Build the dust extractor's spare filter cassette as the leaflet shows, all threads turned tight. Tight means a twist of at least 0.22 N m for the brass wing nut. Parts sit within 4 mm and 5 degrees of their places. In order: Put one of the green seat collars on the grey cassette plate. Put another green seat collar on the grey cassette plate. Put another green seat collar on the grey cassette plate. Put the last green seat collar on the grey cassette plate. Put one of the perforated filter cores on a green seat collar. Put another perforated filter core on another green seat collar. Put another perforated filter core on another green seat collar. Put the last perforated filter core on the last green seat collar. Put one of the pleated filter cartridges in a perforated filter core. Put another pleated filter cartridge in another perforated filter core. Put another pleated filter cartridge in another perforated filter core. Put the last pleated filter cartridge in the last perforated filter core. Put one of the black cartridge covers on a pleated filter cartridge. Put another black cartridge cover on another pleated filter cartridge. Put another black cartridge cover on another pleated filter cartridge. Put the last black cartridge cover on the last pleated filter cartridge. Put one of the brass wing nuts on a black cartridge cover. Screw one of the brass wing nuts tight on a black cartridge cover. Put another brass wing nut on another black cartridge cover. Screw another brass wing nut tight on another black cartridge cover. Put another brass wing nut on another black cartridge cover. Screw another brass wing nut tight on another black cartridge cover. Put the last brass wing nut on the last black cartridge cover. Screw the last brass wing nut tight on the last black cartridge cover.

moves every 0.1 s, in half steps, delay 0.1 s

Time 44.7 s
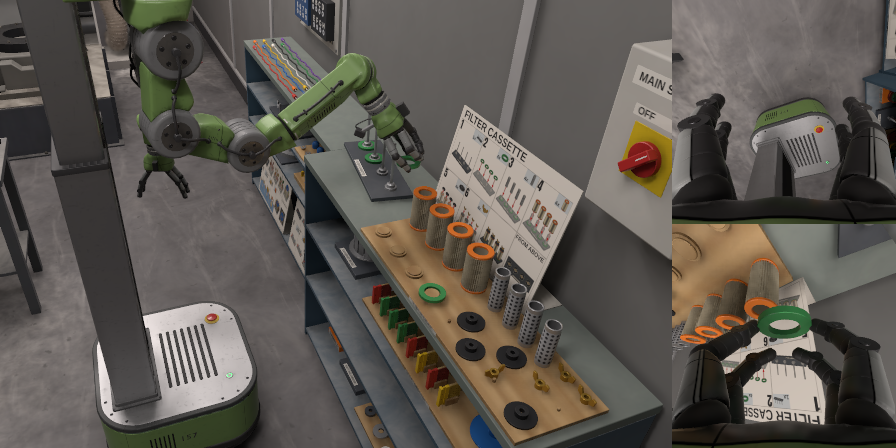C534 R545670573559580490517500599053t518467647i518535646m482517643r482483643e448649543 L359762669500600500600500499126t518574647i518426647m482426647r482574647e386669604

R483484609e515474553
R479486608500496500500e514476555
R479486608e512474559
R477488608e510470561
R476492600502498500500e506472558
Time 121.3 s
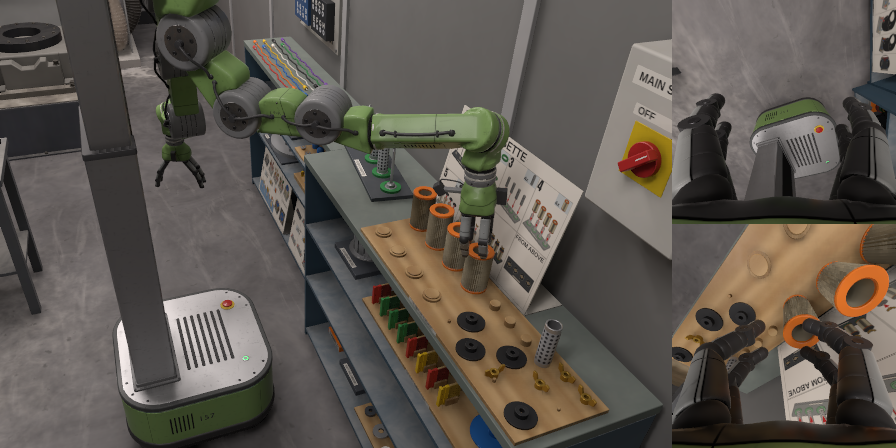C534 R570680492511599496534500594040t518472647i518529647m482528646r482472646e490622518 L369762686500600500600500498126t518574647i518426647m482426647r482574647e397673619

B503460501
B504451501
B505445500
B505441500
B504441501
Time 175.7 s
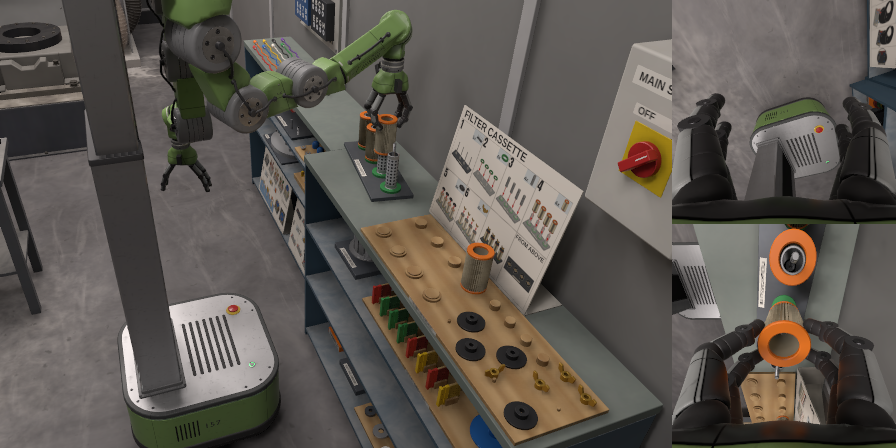C534 R534674620499600500593501536041t519472646i518529646m482528646r482472646e477628571 L375762681500600500600500498126t518574647i518426647m482426647r482574647e402674613

R498558498
R498534498
R498514496
R498504496
hold
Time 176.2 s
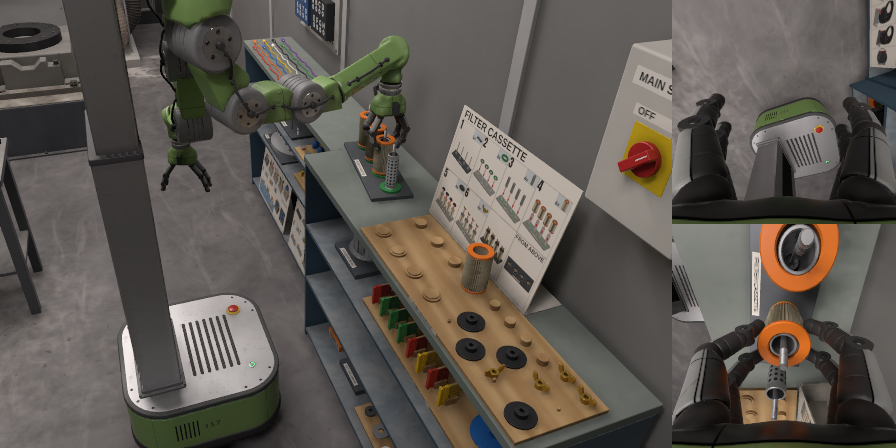C534 R534688620499600500593500536041t519472646i518529646m482528646r482472646e476636571 L375762681500600500600500498126t518574647i518426647m482426647r482574647e402674613

hold
R500500498t500505499i500492498m500493499r500508499
Rt500499500i500499500m500499500r500501500
R498500498i500501500m500501500r500499500
R498500498t500499500i500502500m500502500r500499500
Rt500498500i500502500m500502500r500498500
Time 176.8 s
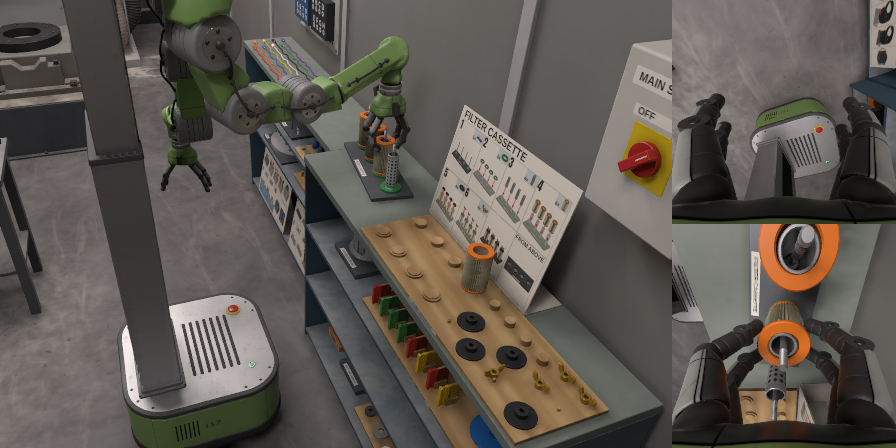C534 R534688620500600501593500536045t519470647i518531647m482531647r482470647e476636571 L375762681500600500600500498126t518574647i518426647m482426647r482574647e402674613

R500496498t500497500i500502500m500502500r500497500
R500478498t500491500i500508500m500508500r500490500
R498456496t500487500i500513500m500513500r500486500
R497440484m500512500
R496438466t499494500
R494448434
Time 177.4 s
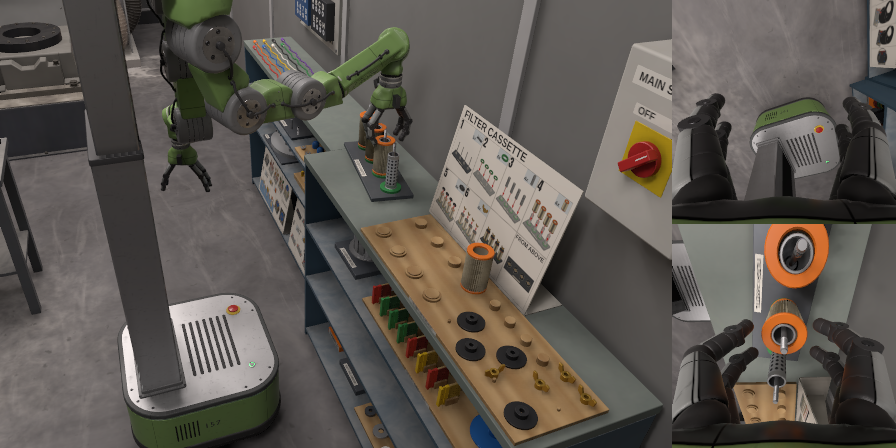C534 R534679618500600501593500536071t519456647i518543647m482543647r482457647e475632569 L375762681500600500600500498126t518574647i518426647m482426647r482574647e402674613

R494464406
R499478388
R507486381
R513492381e484488443 Le500498500
R517496383
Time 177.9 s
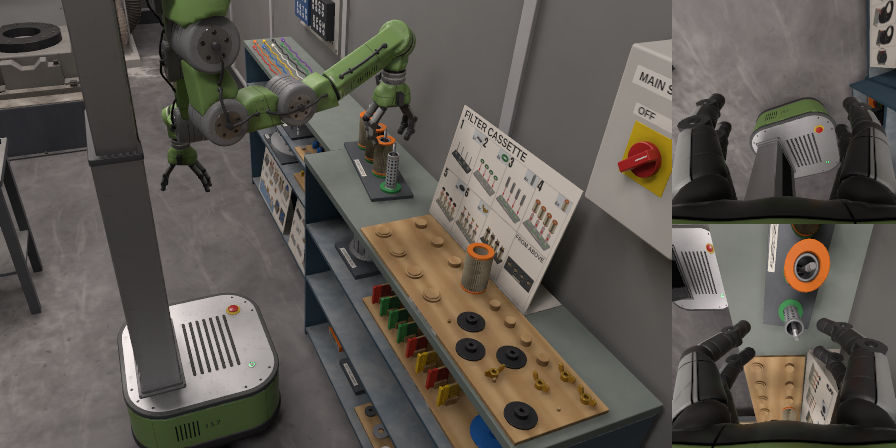C534 R534671594500600502593499536073t518455647i518545647m482545647r482455647e470631554 L375762681500600500600500498126t518574647i518426647m482426647r482574647e402674613

R521498386
R525500386
R529502386
R533504386
R537504389
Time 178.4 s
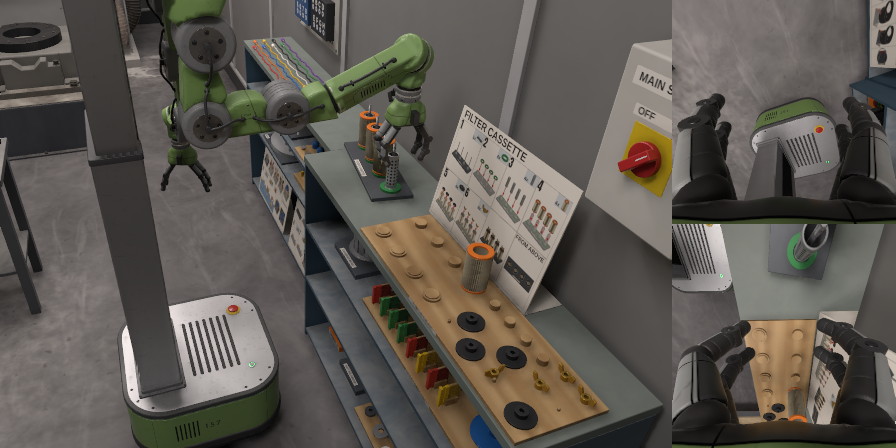C534 R540671564499600501593500536073t518455647i518545647m482545647r482455647e470630543 L375762681500600500600500498126t518574647i518426647m482426647r482574647e402674613

R539504391e524492464
R541506393e530490464
R543506393e534490464
R547506395e538490464
R550506399e544488463
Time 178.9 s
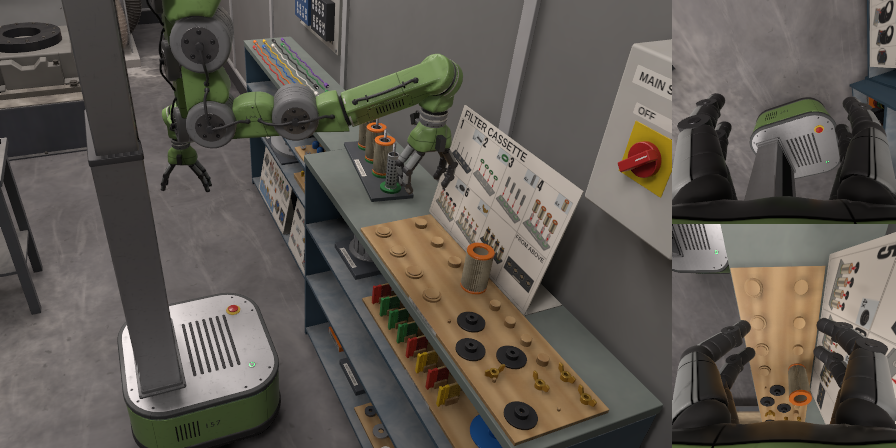C534 R551673537499600501593501536073t518455647i518545647m482545647r482455647e478628533 L375762681500600500600500498126t518574647i518426647m482426647r482574647e402673614

R554508400498500498500e548484461
R556508402
R560508404
R560510406
R555514416
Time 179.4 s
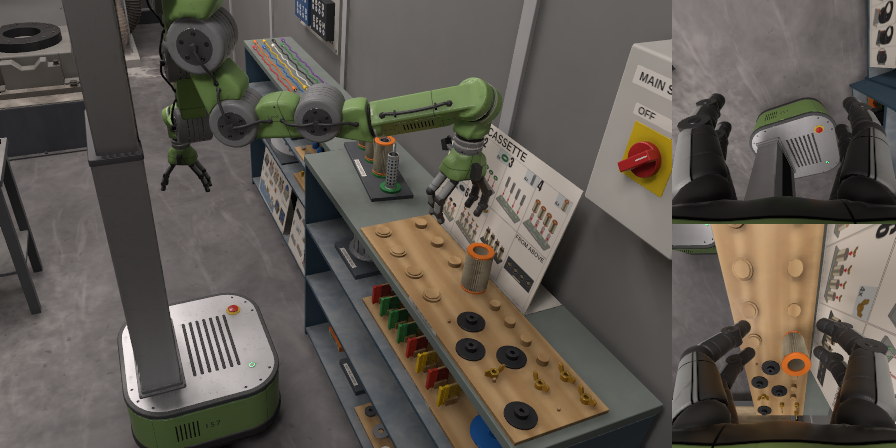C534 R566676511498600501593501536073t518455647i518545647m482545647r482455647e493622522 L375762681500600500600500498126t518574647i518426647m482426647r482574647e402674613

R546514433
R531512458
R519510479
R507508492
hold
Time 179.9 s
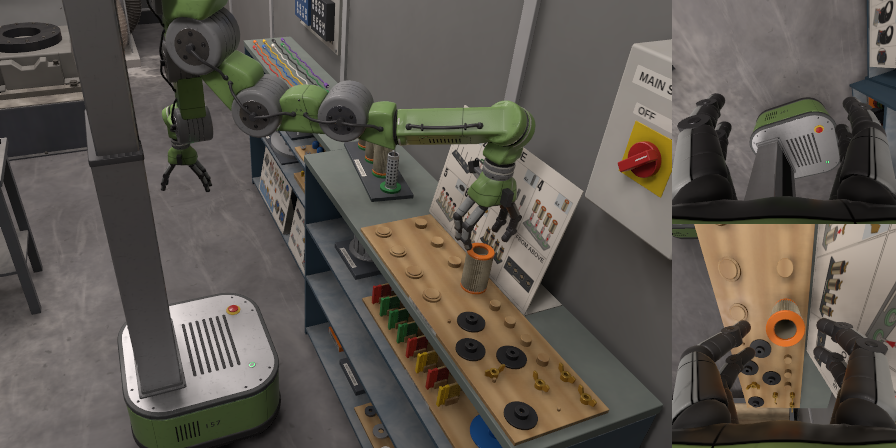C534 R575679498499600501593501536073t518455647i518545647m482545647r482455647e501619516 L375762680500600500600500498126t518574647i518426647m482426647r482574647e402674613

R498498502
hold
R498500502500500498500t500503500i500497500m500497500r500503500
R500514500t500505500i500495500m500495500r500505500
R500528498m500495500
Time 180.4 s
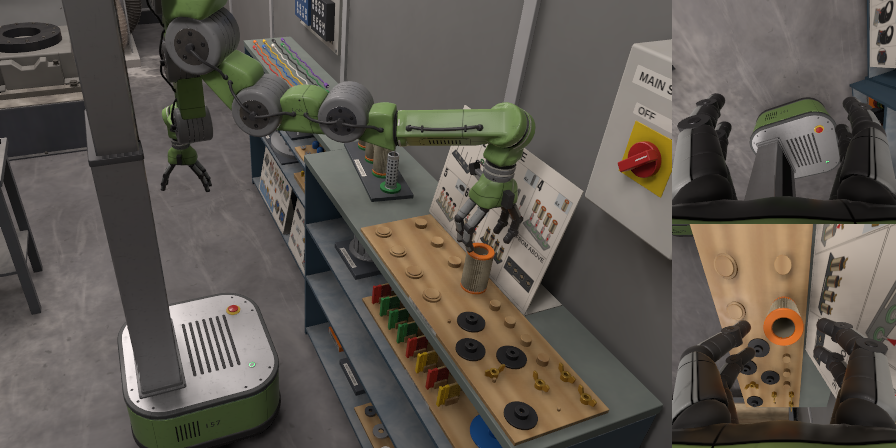C534 R576680498500600500593500536070t518457647i518543647m482544647r482456647e501620516 L375762680500600500600500498126t518574647i518426647m482426647r482574647e402674613

R500540498t500502500
R498542500t500506499i500491499m500491499r500509499
R498536500t500502500i500497500m500497500r500503500
R498524502t501500500i500501500m500501500r500499500
R498510502498502498500t500498500r500497500
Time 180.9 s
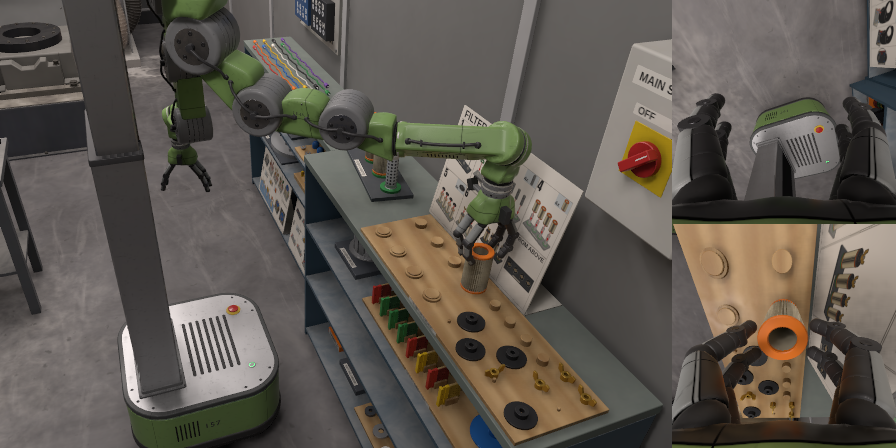C534 R576690497500600500593500536057t518463646i518536646m482536646r482464646e501624516 L375762680500600500600500498126t518574647i518426647m482426647r482574647e402674613

Rr500498500
Ri500501500
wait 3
R496498500
R496498502
R496498502
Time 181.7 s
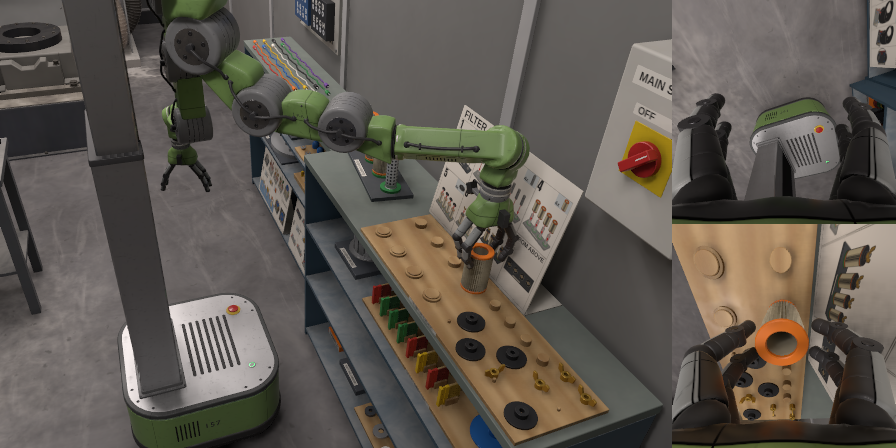C534 R576691497500600500594500535062t518461646i518539646m482539646r482461646e501625516 L375762680500600500600500498126t518574647i518426647m482426647r482574647e402674613

hold
hold
Rt500503500i500497500m500497500r500503500
Rt500508500i500492500m500492500r500508500
Rt500512500i500488500m500488500r500512500
Rt500512500i500488500m500488500r500512500
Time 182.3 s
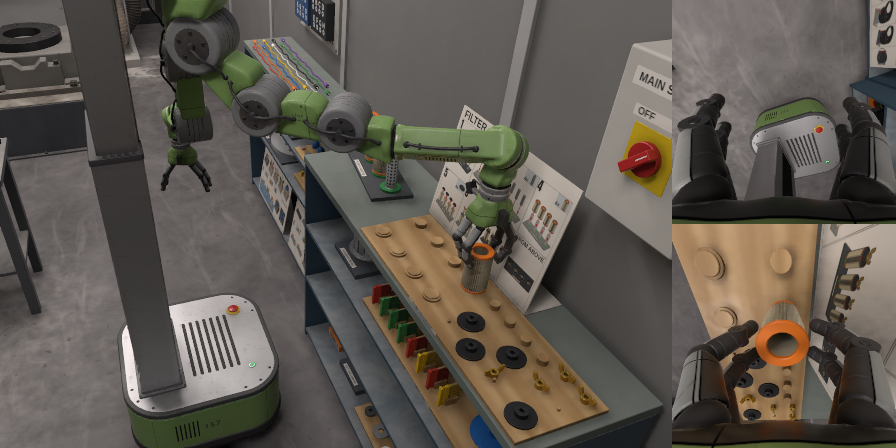C534 R576691498500600500594500535052t518466646i518534647m482535646r482466647e500625516 L375762680500600500600500498126t518574647i518426647m482426647r482574647e402674613

Rt500502500i500496500m500496500r500504500
Rt500505499i500491498m500492498r500507498
Rt500509497i500485496m500486496r500513496
Rt500511497i500484496m500486496r500515496
R498494500i500485496r500514496
R498478500
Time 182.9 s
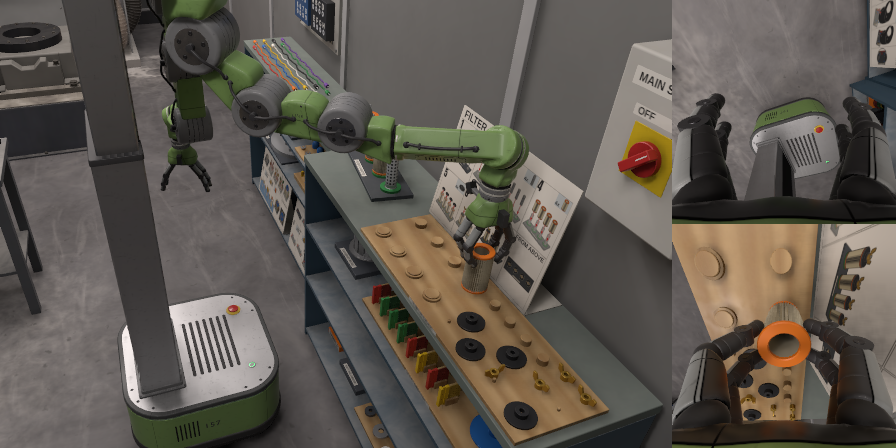C534 R576691498500600500594500535042t518471646i518529646m482528646r482472646e500625516 L375762680500600500600500498126t518574647i518426647m482426647r482574647e402674613

R496458502e500476500 Le500498500
R494442506
R493436516
R483444541
R474452566
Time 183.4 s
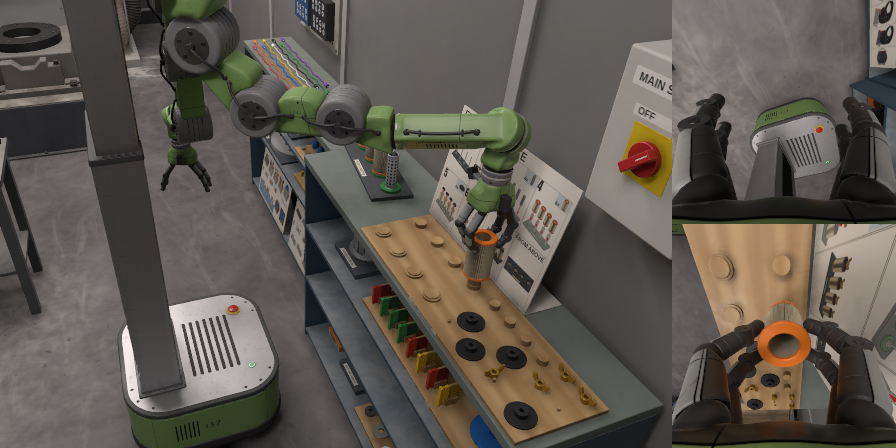C534 R575681499501600500594500535042t518471646i518529646m482528646r482472646e499620517 L375762680500600500600500498126t518574647i518426647m482426647r482574647e402674613

R466460588
R462460597
R460464601
R460464601
R460466601e471490544 Le498500500
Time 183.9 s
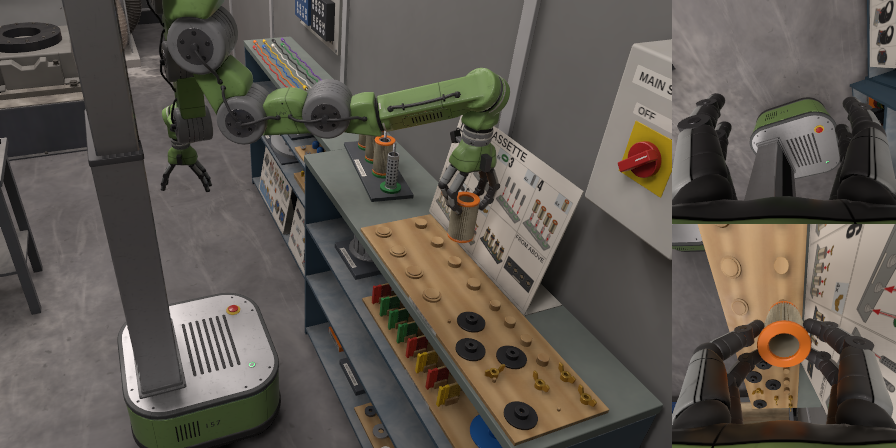C534 R566669523501600499594499535042t518471646i518529646m482528646r482472646e489622530 L375762681500600500600500498126t518574647i518426647m482426647r482574647e402674613

R460468601e475488542
R462470601e477490542
R462470601e479488541 Le500498502
R460470601e480486539
R460470601e480484539 Le500500500
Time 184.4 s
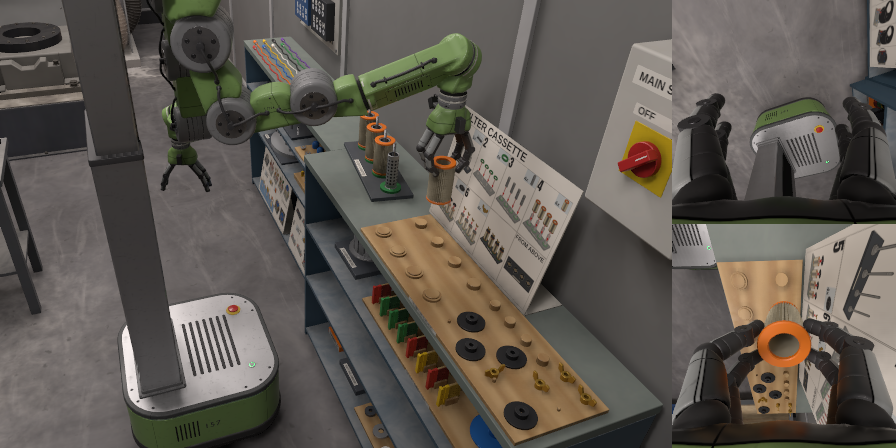C534 R557661549501600499594499535042t518471646i518529646m482528646r482472646e482620541 L375762681500600500600500498126t518574647i518426647m482426647r482574647e402673614

R460468601
R460470601
R460472601
R462472599
R462474599
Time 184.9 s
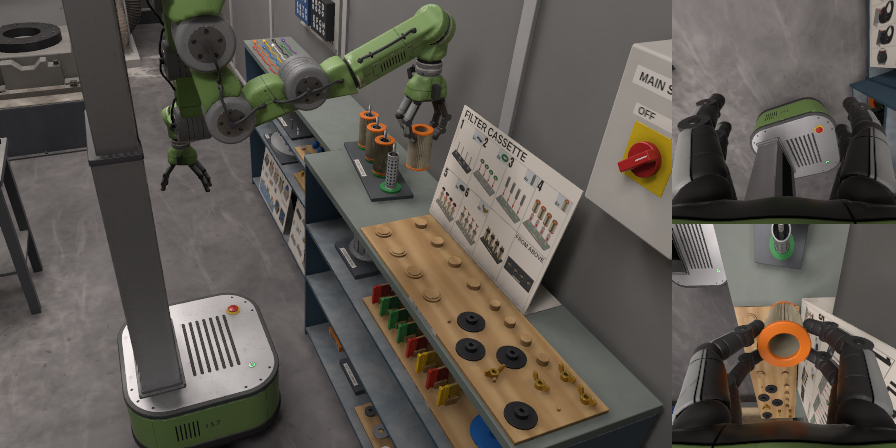C534 R547654575501600499594500535042t518471646i518529646m482528646r482472646e478616552 L375762681500600500600500498126t518574647i518426647m482426647r482574647e402673614

R462476597
R464482588
R470488572
R479498547e495494520 Le500502500
R488502527e499498510
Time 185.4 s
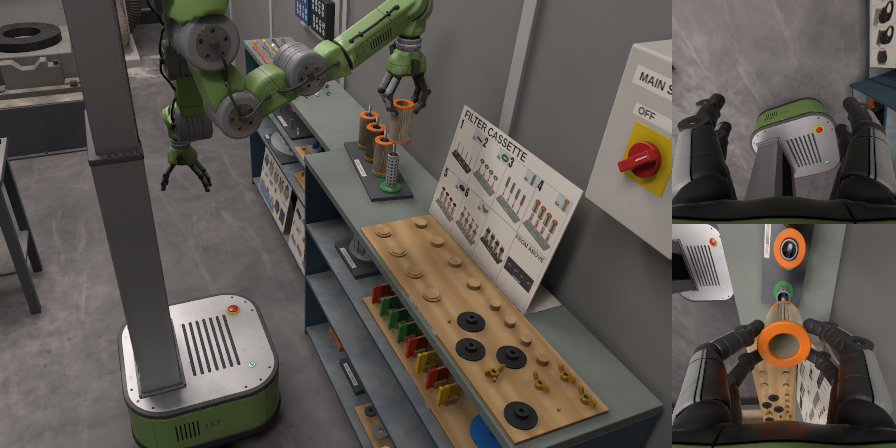C534 R539650597500600499594500535042t518471646i518529646m482528646r482472646e476614561 L375762681500600500600500498126t518574647i518426647m482426647r482574647e402673614

R495504510e500502504
hold
hold
R498498496502500500500
hold
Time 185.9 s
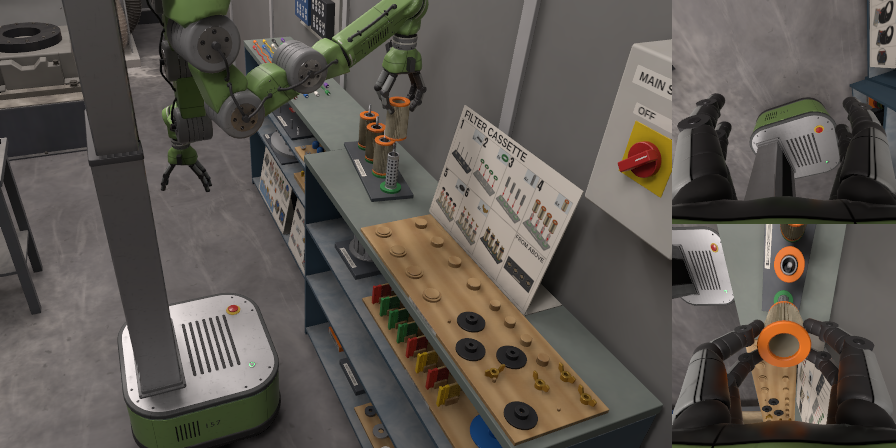C534 R538651600500600499594500535042t518471646i518529646m482528646r482472646e476614561 L375762681500600500600500498126t518574647i518426647m482426647r482574647e402674613

R498498498
hold
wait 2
R500498496
hold
hold
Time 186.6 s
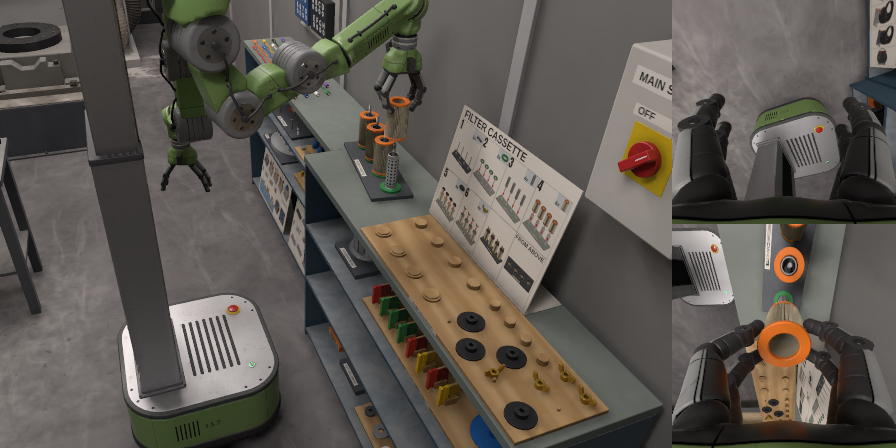C534 R538651600500600500594500535042t518471646i518529646m482528646r482472646e476614561 L375762681500600500600500498126t518574647i518426647m482426647r482574647e402674613

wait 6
R498516496
R498536496e496522496
R498552496e492526495
R500554498e496534496 Le500502502
R498544498
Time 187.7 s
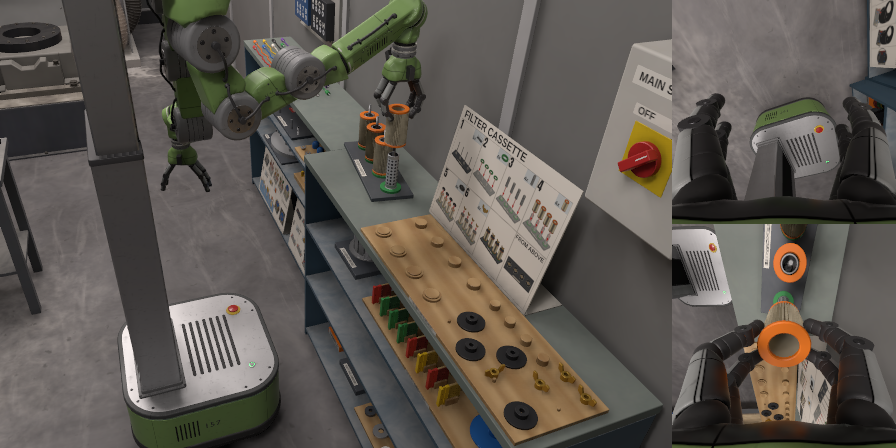C534 R538659599500600500594500535042t518471646i518529646m482528646r482472646e475620560 L375762681500600500600500498126t518574647i518426647m482426647r482574647e402674613

R498528498
R498524498502498500500
R498534498
R500556498
R500576498
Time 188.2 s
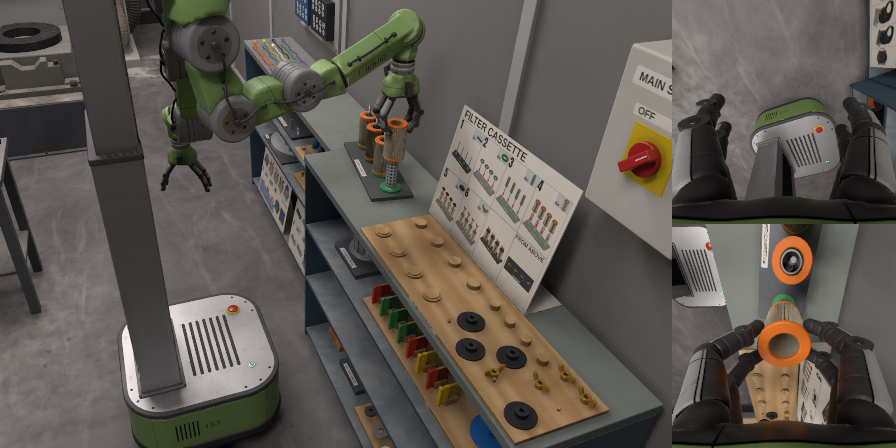C534 R538668599500600501594500535042t518471646i518529646m482528646r482472646e475627560 L375762681500600500600500498126t518574647i518426647m482426647r482574647e402674613

R498582498
R498576498
R498558498
R498534498
R498514498
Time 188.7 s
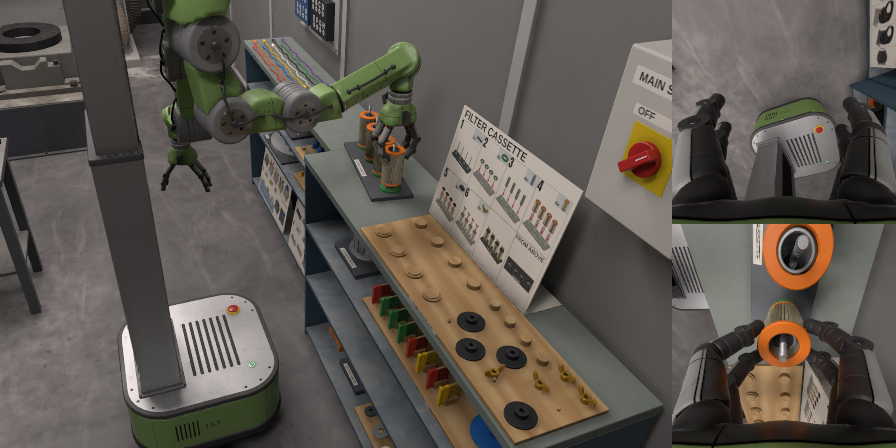C534 R538687599500600500594500535042t518471646i518529646m482528646r482472646e473638559 L375762681500600500600500498126t518574647i518426647m482426647r482574647e402674613

hold
hold
R500500498t500507498i501489497m501490498r501510498
Rt500503499i500496499m500497499r500503499
R498502498t500499500i500501500m500501500r500499500
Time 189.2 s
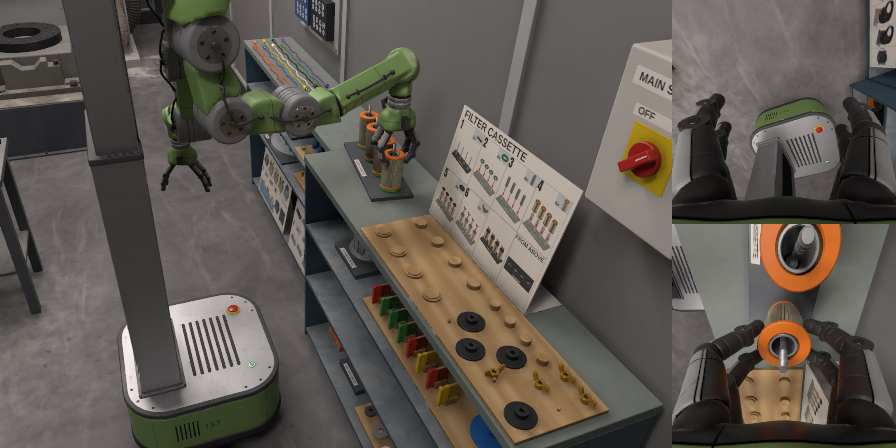C534 R538688599500600501594500535042t519471646i518529646m482529646r482472646e473638559 L375762681500600500600500498126t518574647i518426647m482426647r482574647e402674613

Rt500499500i500501500m500501500r500499500
R498500498t500498500i500502500m500502500r500499500
R500496498t500498500i500502500m500502500r500498500
R500478498t500494500i500506500m500506500r500493500
R500458496t500492500i500508500m500508500r500491500
R499446486t500494500i500506500
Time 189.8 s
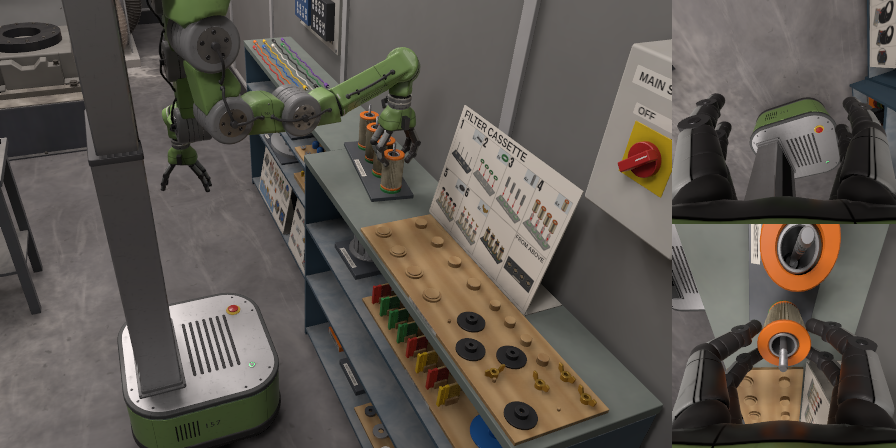C534 R538685599500600501593500535053t519466646i518534646m482534646r482466646e473636559 L375762681500600500600500498126t518574647i518426647m482426647r482574647e402674613

R500452468500498500500
R502470436500490500500
R502494406498482500500
R503510392498472500500
R505518391498464502500e481500453 Le500500500
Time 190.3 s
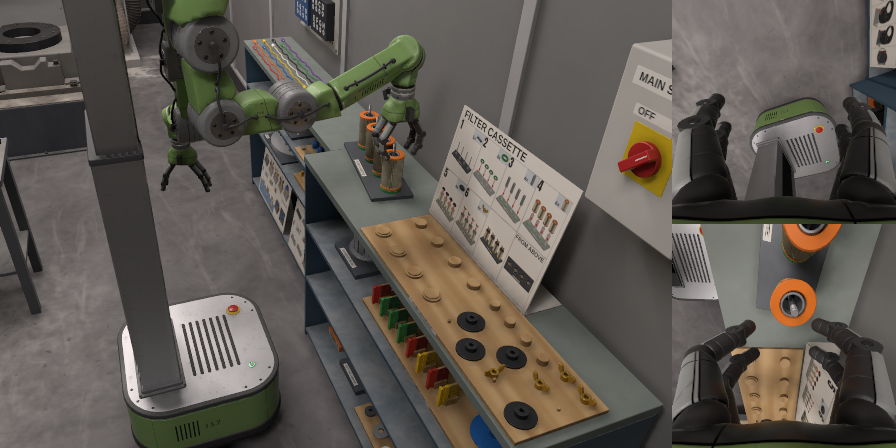C534 R539678585501600501590499544061t519461646i518539646m482539646r482461646e470635551 L375762681500600500600500498126t518574647i518426647m482426647r482574647e402674613

R505520393500460502500e483500455
R505520395498460500500e483502459
R506520397498462500500e486500463 Le500498502
R504520398498462500500
R503520396498460500500
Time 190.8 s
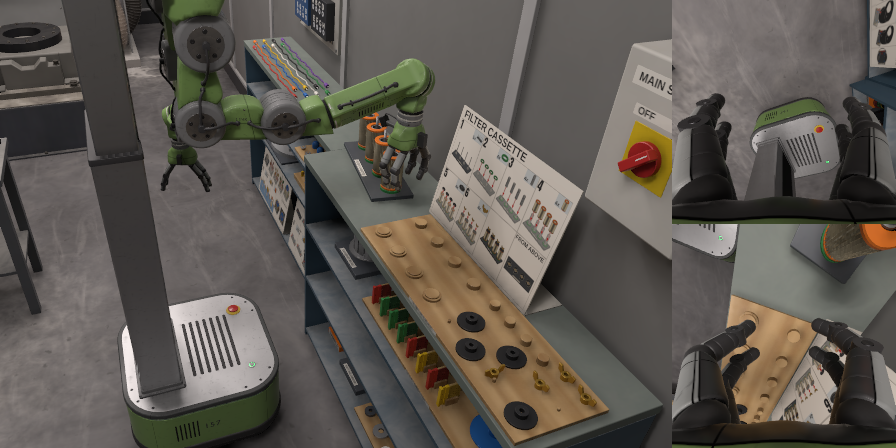C534 R540683560500600501572499570061t519461646i518539646m482539646r482461646e467635542 L375762680500600500600500498126t518574647i518426647m482426647r482574647e402673614

R503518396498460500500
R504520398500460500500
R504520398500460500500
R506520397498460498500
R505518395498460498500
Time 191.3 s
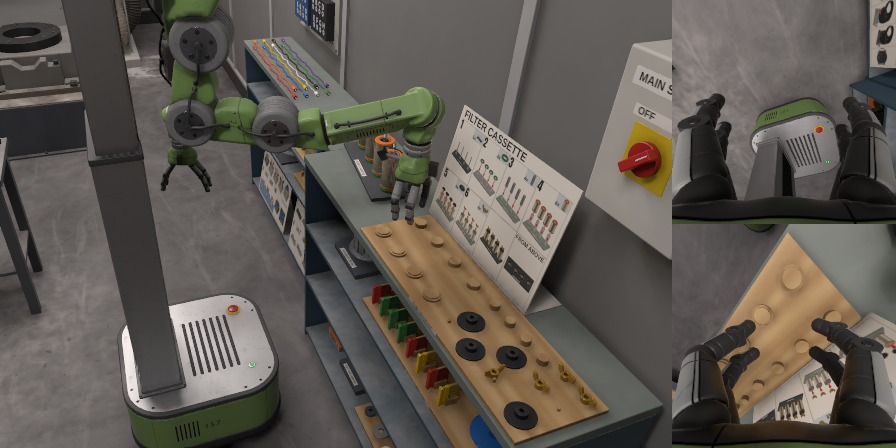C534 R542689531500600501539499592061t519461646i518539646m482539646r482461646e465635531 L375762681500600500600500498126t518574647i518426647m482426647r482574647e402673614

R504518398498460498500
R504518398498460500500
R504520398498460500500
R504518398498460498500
R504518398498460498500
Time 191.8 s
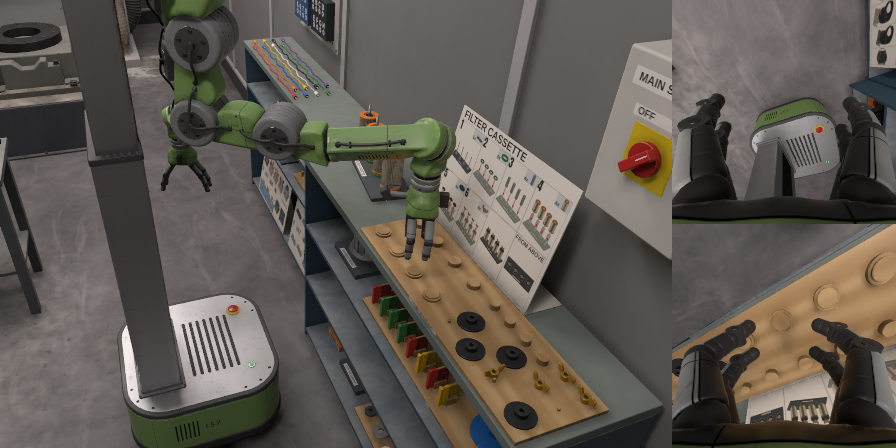C534 R543694504499600501504499600061t519461646i518539646m482539646r482461646e469634522 L375762681500600500600500498126t518574647i518426647m482426647r482574647e402673614

R504518398498460498500
R505520395500462498500
R505520393500466498500
R504516402498474498500e527496450
R503514414498484498500e523502456 Le502504498
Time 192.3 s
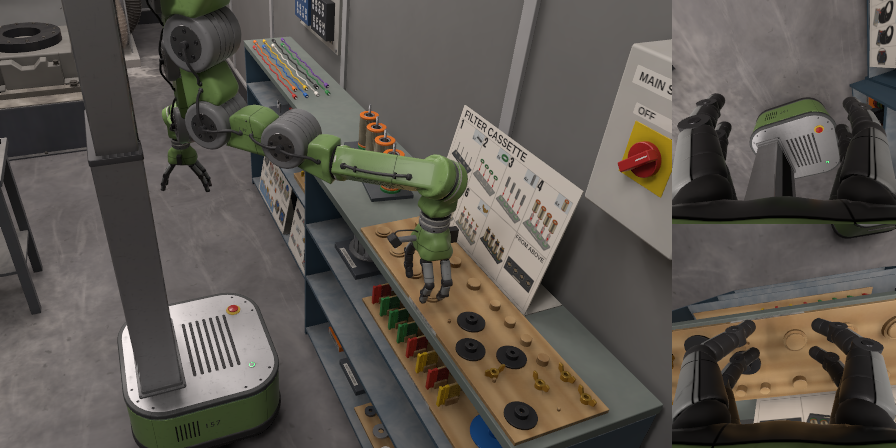C534 R544700476500600501471499596061t519461646i518539646m482539646r482461646e477632509 L375762680500600500600500498126t518574647i518426647m482426647r482574647e402674613

R502510440498492500500
R502502464
R499500486
hold
hold
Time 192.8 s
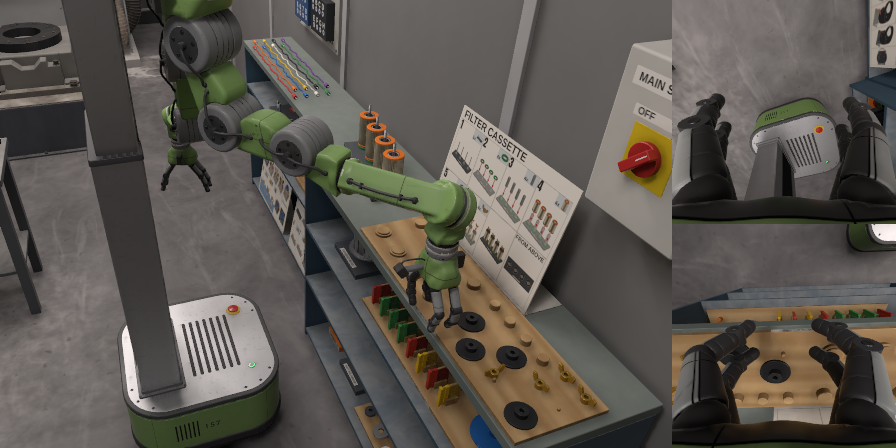C534 R545702465499600501466499594061t519461646i518539646m482539646r482461646e480632504 L375762680500600500600500498126t518574647i518426647m482426647r482574647e402674613

hold
hold
hold
R498498502
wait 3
B504499500
B514496501
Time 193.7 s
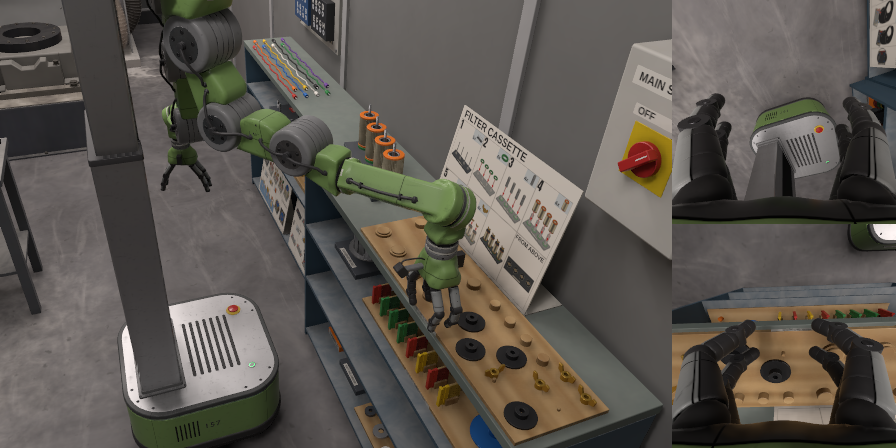C534 R545702465500600500466499594061t519461646i518539646m482539646r482461646e480632504 L375762680500600500600500498126t518574647i518426647m482426647r482574647e403674613

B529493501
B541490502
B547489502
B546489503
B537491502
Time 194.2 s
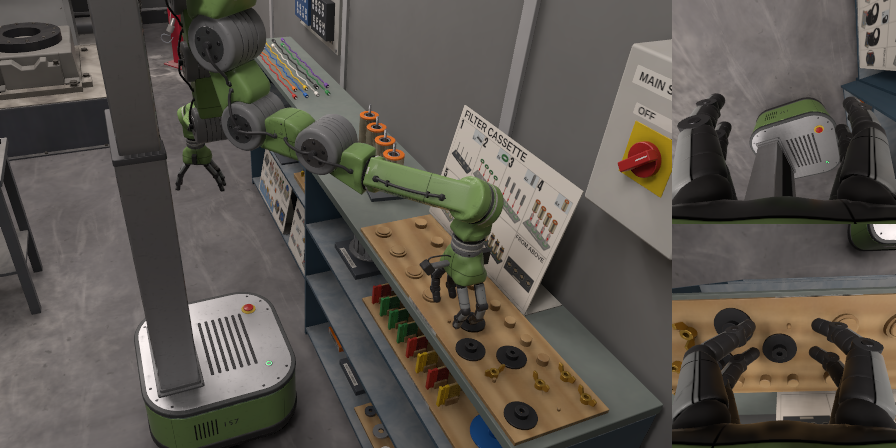C534 R564702468499600500465499594061t519461646i518539646m482539646r482461646e500632507 L393762682500600500600500498126t518574647i518426647m482426647r482574647e422674616

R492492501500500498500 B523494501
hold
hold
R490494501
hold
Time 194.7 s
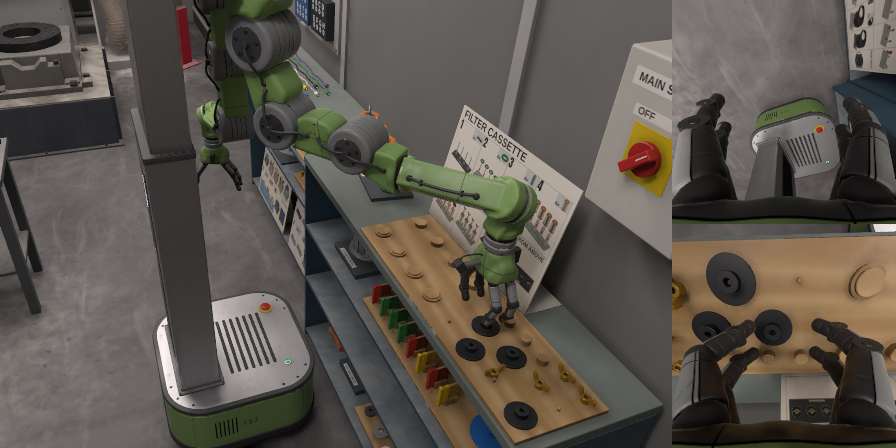C534 R572701469500600501465500594061t519461646i518539646m482539646r482461646e505632508 L400762683501600500600499499126t518574647i518426647m482426647r482574647e428674617

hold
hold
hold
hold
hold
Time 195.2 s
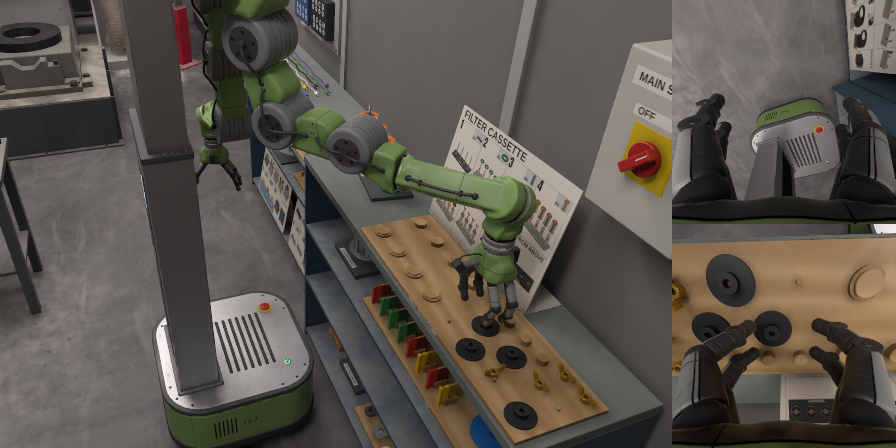C534 R573702470500600500465500594061t519461646i518539646m482539646r482461646e506632508 L401762683500600500600500499126t518574647i518426647m482426647r482574647e428674616

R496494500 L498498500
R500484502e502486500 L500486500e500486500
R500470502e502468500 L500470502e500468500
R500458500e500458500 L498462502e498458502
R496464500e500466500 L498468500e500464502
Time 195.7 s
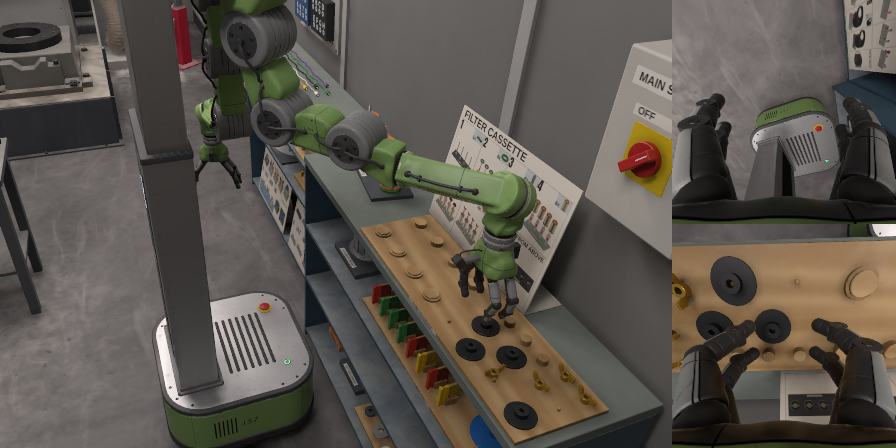C534 R573699470500600500465500594061t519461646i518539646m482539646r482461646e506629508 L401759683500600500600500499126t518574647i518426647m482426647r482574647e428671616

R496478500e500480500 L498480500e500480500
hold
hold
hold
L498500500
